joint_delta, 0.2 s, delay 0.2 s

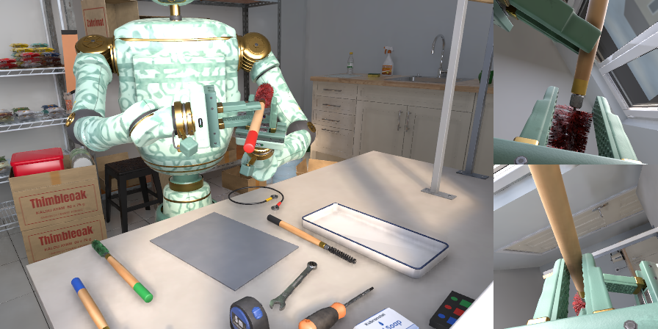R joints 63 5 -42 63 135 -59 44, 606 105 340, 9 99 6, -20 7 -98, 15. L joints 36 26 -52 93 39 72 -49, 552 136 349, 56 -12 82, 36 92 -12, 36. Torso joints 304. Base. Camera 1294 -78 462, -93 22 -31, 24 97 -2

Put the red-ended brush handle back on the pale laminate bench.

R500500502498505493499485 L614625407441340487612499
